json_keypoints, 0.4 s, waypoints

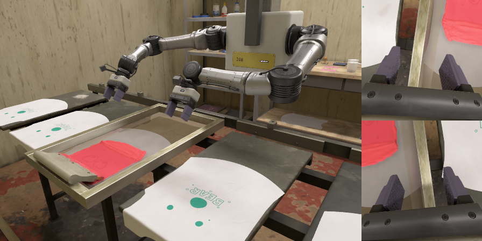R 564 -458 157, 64 0 -76, 0 -100 0, 66. L 564 -59 156, 65 0 -76, 0 -100 0, 66. Camera 1243 550 500, -70 -61 -37, -65 76 -4
{"right": {"points": [486.8, -458.0, 248.3, 564.2, -415.2, 156.6, 564.0, -501.2, 156.6]}, "left": {"points": [486.6, -59.1, 247.5, 563.9, -102.4, 155.9, 564.2, -16.4, 155.9]}}

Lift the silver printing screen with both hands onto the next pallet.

{"done": true}
